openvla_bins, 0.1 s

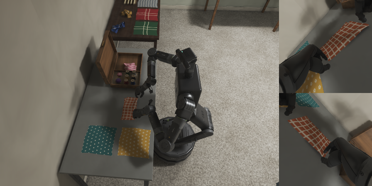R -4 37 1861, -4 63 78, -99 10 -13, 7, tips 15 31 124, 15 62 125, 7 44 74, -10 40 66, -22 40 59. L -20 209 1725, -4 61 79, 95 27 -15, 6, tips 15 -32 125, 16 -62 126, 7 -44 74, -10 -40 66, -21 -39 59. Base. Camera 2336, -2 -62 -78

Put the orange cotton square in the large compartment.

127 128 128 128 128 128 18 128 128 128 128 128 128 128 128 128 128 128 128 128 128 128 128 127 126 128 128 128 19 128 128 128 128 128 128 128 128 128 128 128 128 128 128 128 128 128 128
